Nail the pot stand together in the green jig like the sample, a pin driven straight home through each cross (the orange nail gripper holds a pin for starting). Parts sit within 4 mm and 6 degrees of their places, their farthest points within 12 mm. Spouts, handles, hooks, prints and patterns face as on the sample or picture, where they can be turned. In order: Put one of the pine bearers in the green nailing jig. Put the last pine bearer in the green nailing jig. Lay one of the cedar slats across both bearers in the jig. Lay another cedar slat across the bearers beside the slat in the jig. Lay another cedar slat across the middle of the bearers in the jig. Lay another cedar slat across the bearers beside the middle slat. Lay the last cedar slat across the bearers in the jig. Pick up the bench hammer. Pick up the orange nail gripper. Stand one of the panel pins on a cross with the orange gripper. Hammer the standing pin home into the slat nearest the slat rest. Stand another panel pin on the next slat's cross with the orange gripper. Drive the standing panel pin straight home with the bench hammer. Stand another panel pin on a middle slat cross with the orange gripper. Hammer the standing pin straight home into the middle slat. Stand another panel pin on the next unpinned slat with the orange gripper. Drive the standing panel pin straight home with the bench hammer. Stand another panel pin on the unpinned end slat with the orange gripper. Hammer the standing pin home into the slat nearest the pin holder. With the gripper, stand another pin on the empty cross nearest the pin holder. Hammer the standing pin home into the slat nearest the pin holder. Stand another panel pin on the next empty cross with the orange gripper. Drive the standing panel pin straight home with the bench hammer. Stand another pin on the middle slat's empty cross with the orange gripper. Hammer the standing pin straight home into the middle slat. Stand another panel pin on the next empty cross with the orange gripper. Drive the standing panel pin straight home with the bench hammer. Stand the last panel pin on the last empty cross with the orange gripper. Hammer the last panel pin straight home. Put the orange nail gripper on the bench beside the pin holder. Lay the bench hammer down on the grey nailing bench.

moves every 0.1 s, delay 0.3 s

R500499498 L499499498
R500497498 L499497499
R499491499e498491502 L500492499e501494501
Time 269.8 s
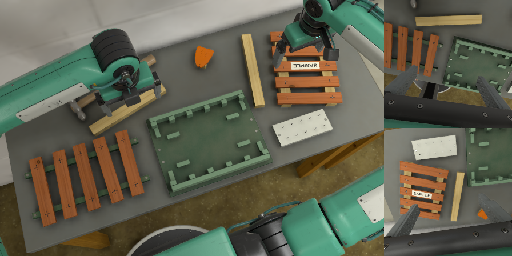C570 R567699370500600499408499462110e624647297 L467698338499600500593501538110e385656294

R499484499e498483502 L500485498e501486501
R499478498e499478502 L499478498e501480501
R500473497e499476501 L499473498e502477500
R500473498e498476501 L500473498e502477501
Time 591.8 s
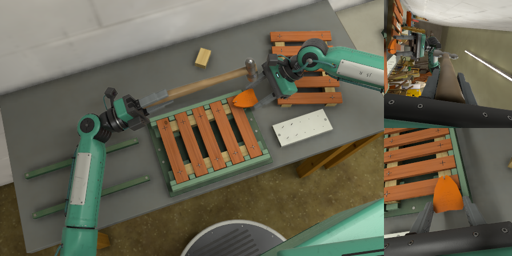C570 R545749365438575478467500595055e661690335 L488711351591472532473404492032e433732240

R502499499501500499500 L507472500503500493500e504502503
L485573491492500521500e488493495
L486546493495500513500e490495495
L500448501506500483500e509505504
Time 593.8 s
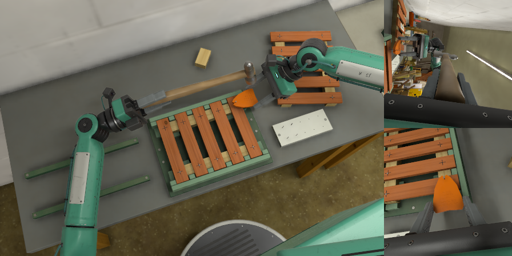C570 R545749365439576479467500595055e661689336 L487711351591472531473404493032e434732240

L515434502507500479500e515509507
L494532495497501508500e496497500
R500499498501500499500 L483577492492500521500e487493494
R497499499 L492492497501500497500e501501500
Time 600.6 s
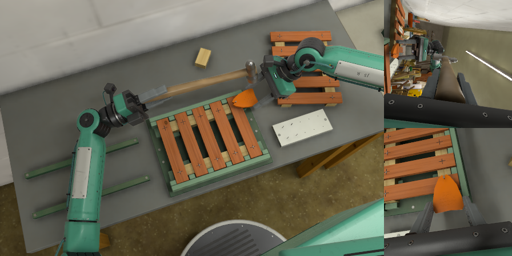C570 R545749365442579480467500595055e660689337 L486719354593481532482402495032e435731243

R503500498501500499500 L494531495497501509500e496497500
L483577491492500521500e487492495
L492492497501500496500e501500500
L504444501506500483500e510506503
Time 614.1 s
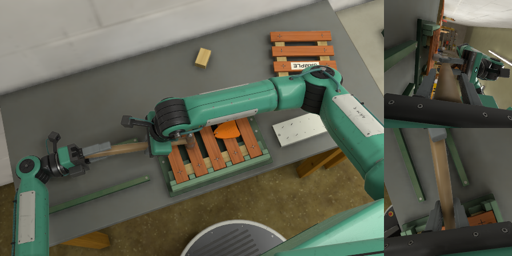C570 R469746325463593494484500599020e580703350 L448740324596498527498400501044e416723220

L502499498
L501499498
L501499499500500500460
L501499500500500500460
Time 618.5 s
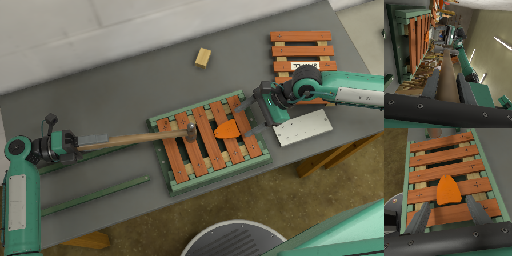C570 R537745343433571477467500594068e663692333 L449723324599500514500400501032e412717225

L501497499501500496500
L501497498501500496500
hold
hold
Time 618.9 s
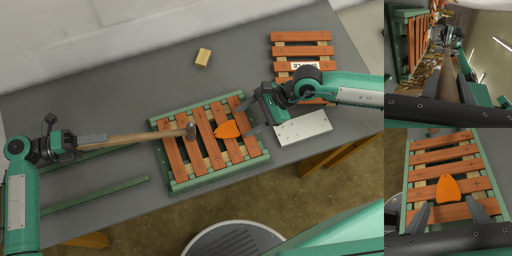C570 R537746343433571477467500594068e663692333 L449722324599499514499400501032e412717225

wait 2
L500497499501500496500
hold
L500498499
hold
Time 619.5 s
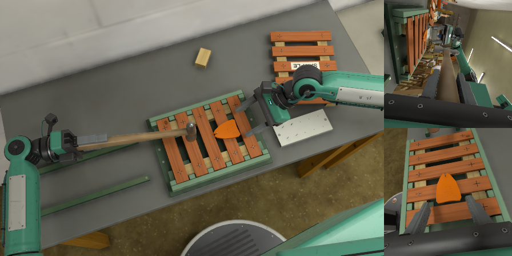C570 R537746343434571477467500594068e663692333 L449722324599498514498400501032e413718225

hold
R495506497500500501500 L501497499500500497500
R489512495
R487514494
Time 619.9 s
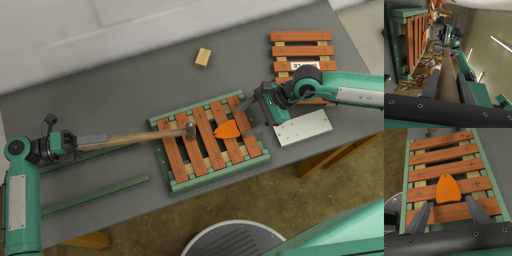C570 R537745343434571477467500594068e663692333 L449722324599497514497400500032e413718225

R488511495e488509505
R493507496
R497502498
hold
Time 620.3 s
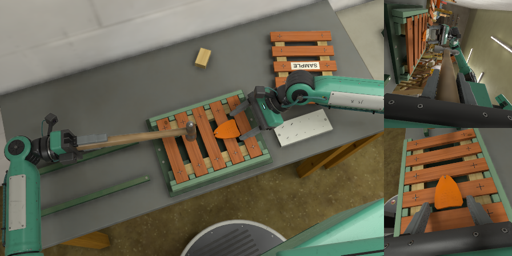C570 R532750342433570477467500594068e660696334 L449722324599497514497400501032e413718225

hold
R501499499500500500460
R501499499500500500460
R500499499500500500460
R500499499500500500490
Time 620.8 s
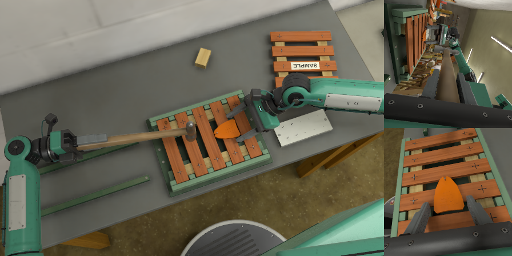C570 R531752341433570477467500594068e658697334 L449722324599497514497400501032e413718225

R500499499500500500490
R501499499500500500490
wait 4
R500493499
R500486499
R500484499
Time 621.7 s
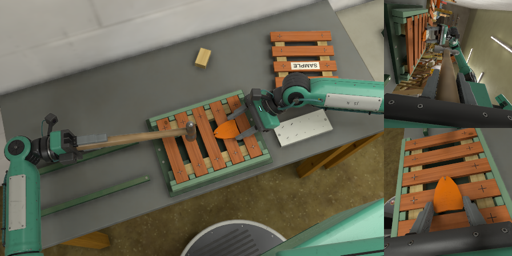C570 R531752341433570477467500594055e658697334 L449722324599497514497400501032e413718225

R500486499
R500491499
hold
hold
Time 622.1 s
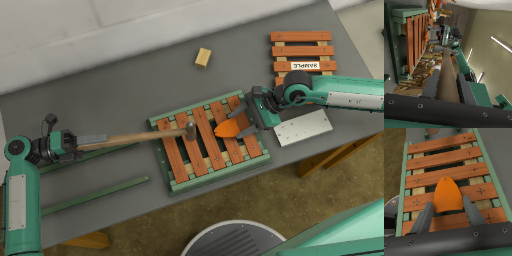C570 R531748341433571477467500594055e658696335 L449722324599497514497400501032e413718225

R507499506 L510498504501498496500
R513499514 L520499510501497496500
R521499522 L532501516501496495500
R526500528 L540502521500495495500e514512510
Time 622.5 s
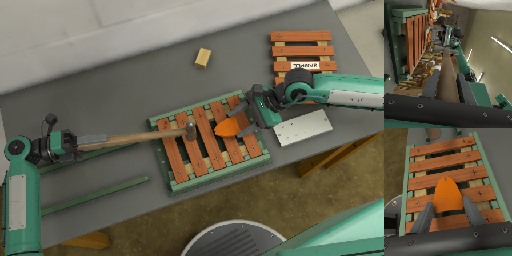C570 R531746341433570477467500594055e659695335 L449722324599497514497400501032e413718225

R529500531 L543502523500494494500e516513511
R530500533501500499500 L544501523501494495500e520515513
R529500531 L543502522501494495500e523517514
R525499528 L539501521501495494500e523516514
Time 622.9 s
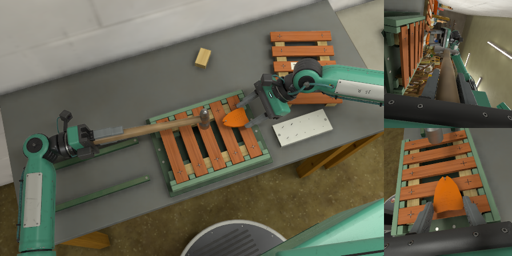C570 R539746350433570477467500594055e663691333 L461724331598495521495400500032e417722226

R520500521 L531501516501496494500e520514513
R514499515 L523500511502497496500e516511510
R507499507 L511498505e511506506
L503497500e507503504
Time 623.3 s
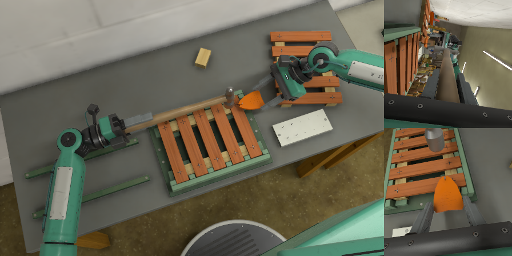C570 R551746364433571477467500594055e667687332 L478725341595491530491400499032e424728231

Le504503503
Le504503502
Le504503502
R500499499500499500500 Le505502502
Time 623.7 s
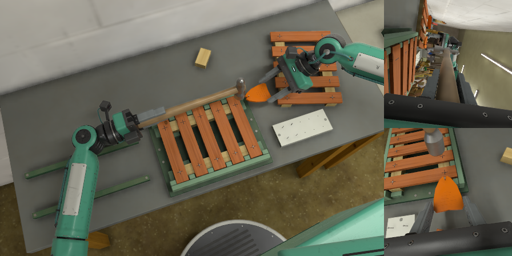C570 R555746368433571477467500594055e668686331 L485726345594490533490400498032e428730233

L500497498e504503501
Le504503501
L499497498e504503501
Le504502502
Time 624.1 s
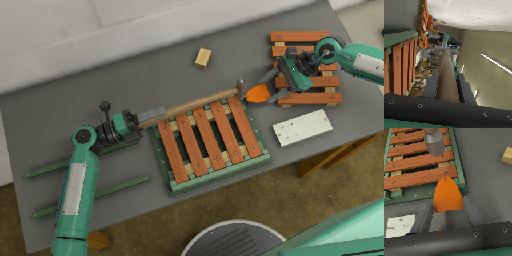C570 R555746368434571477467500594055e668686331 L485726345594490533490400498032e428730233

L500497498e504502502
R500499498 Le504503502
Le505503502
Le505503502
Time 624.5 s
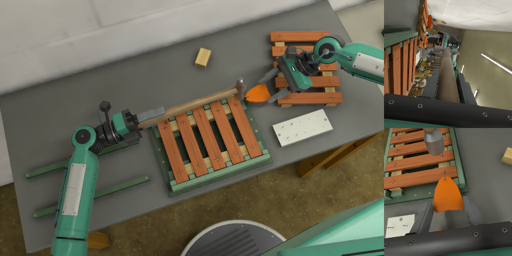C570 R555746368434571476466500594055e668686331 L484726344594490533490400498032e427730233

Le504503502
Le504503502
R495498497501500499500 L500498499e504502502
R486499494501500498500 L500500499502500498500e505502503
R479500492502500498500 L500501499502500499500e505503502
R477500492502500498500 L500500499e504503502
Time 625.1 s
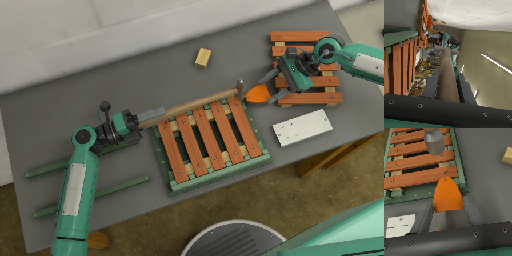C570 R555746368434571476466500594055e668686331 L485726344594490533490400498032e427730233

R483501493502500498500 Le504503502
R491503495 Le505503502
R497504497 Le505503502
Le504503502
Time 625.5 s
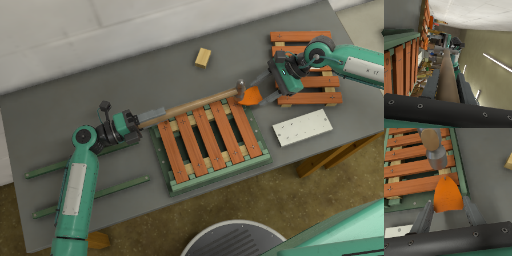C570 R547747366436573478466499594055e663689334 L485727345594492533492400497032e427730233

Le504503502
Le504503502
Le504502502
Le504502502
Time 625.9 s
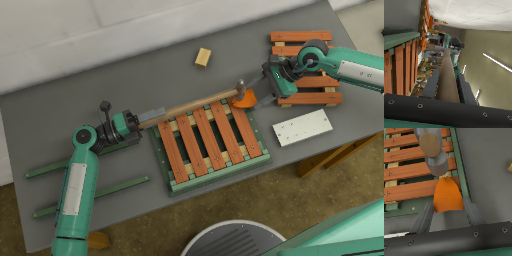C570 R545748365436574479466498594055e662690335 L485727345594492533492400497032e428730233

Le505503502
R500499499 L503487499502500494500
L509468501504500487500
L514453503506500483500
L516449504506500482500
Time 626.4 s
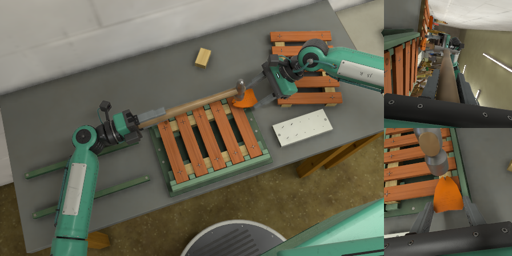C570 R545748365436574478466498594055e662690335 L485727345594492533492400497032e428730233

L504500500501500499500
L483592493491501527500e478486494
L481581493492500523500e478486494
R498499499500500499500 L504455501505500484500e511506505
